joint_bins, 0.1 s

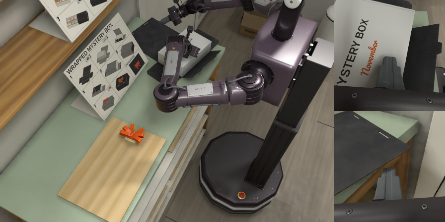R joints 65 38 -95 40 -1 37 -107, 757 -265 880, 66 63 -41, 69 -72 0, 0. L joints 81 36 -86 108 -50 6 -110, 444 -67 990, 0 -68 -73, -100 1 -1, 0. Torso joints 741. Base. Camera -48 1029 2192, 29 -49 -82, -86 -51 0

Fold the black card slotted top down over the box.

131 131 127 133 126 125 129 1 128 128 128 128 128 128 128 0 128 128 128 128
